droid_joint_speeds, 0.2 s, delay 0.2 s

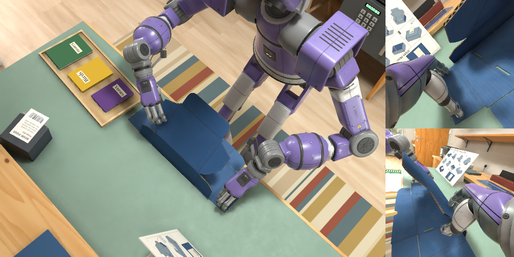R joints 23 38 -4 115 80 -69 -26, 386 -147 841, -13 39 -91, 66 72 21, 52, tips 15 14 124, 21 80 125, 4 80 126, -13 80 122. L joints 15 42 -21 123 13 -59 33, 395 204 750, 3 0 -100, -99 14 -3, 96, tips 14 11 123, 20 -98 126, 5 -100 124, -13 -103 122. Torso joints 429. Base. Camera 961 435 2167, -40 -30 -87, -70 71 7

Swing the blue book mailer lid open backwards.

[0.23, 0.09, -0.28, 0.04, -0.14, -0.17, -0.38, 0.46, 0.000, 0.000, 0.000, 0.000, 0.000, 0.000, 0.000, 0.000, 0.000, 0.000, 0.000, 0.000, 0.00, 0.00, 0.00, 0.00, 0.00, 0.00, 0.00, 0.16, 0.000, 0.006, -0.002, 0.003, -0.006, -0.004, 0.000, 0.000, 0.000, 0.000, 0.000, 0.000, 0.000, 0.000, 0.000, 0.00]
